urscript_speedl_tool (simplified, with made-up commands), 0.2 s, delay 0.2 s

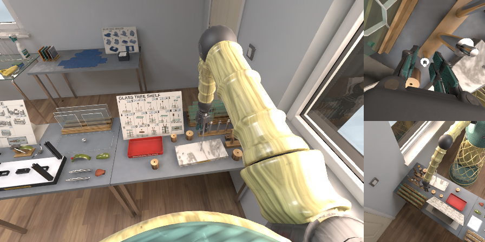R 134 842 768, -1 100 0, 49 0 -87, 36. Base. Head -23 45. Camera 893, 0 71 71, 100 0 0

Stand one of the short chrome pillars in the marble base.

speedl(in_tool([0.001, -0.001, 0.005, 0.00, 0.00, 0.00]), a=5)
rq_move(172)
set_base([0.000, 0.000, 0.00])
set_head([0.00, 0.00])
